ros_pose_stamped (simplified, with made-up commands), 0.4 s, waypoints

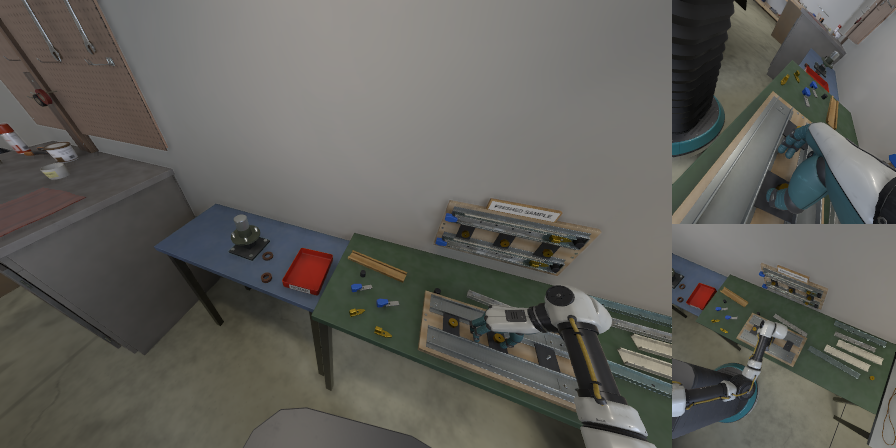R 432 -353 42, 0 -1 -100, 19 98 0, 51, tips 14 11 125, 24 77 125, 7 77 125, -10 41 67, -21 39 60. Base. Camera 73 11 698, 75 16 -64, 20 -98 0
pose: {position: {x: 0.4320, y: -0.3527, z: 0.0424}, orientation: {x: 0.094, y: 0.996, z: -0.003, w: 0.002}}
gripper: {position: 0.0510}
thumb: {thumb_x: 0.0140, thumb_y: 0.0111, thumb_z: 0.1246}
index: {index_x: 0.0237, index_y: 0.0772, index_z: 0.1254}
middle: {middle_x: 0.0067, middle_y: 0.0769, middle_z: 0.1248}
ring: {ring_x: -0.0097, ring_y: 0.0406, ring_z: 0.0665}
little: {little_x: -0.0211, little_y: 0.0390, little_z: 0.0598}
base: {forward: 0.0000, left: 0.0000, turn_left: 0.000}

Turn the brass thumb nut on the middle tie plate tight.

pose: {position: {x: 0.4589, y: -0.3449, z: 0.0428}, orientation: {x: 0.094, y: 0.996, z: -0.001, w: 0.001}}
gripper: {position: 0.0446}
thumb: {thumb_x: 0.0144, thumb_y: 0.0180, thumb_z: 0.1238}
index: {index_x: 0.0237, index_y: 0.0777, index_z: 0.1254}
middle: {middle_x: 0.0067, middle_y: 0.0770, middle_z: 0.1247}
ring: {ring_x: -0.0097, ring_y: 0.0407, ring_z: 0.0660}
little: {little_x: -0.0208, little_y: 0.0389, little_z: 0.0598}
base: {forward: 0.0001, left: 0.0000, turn_left: 0.000}
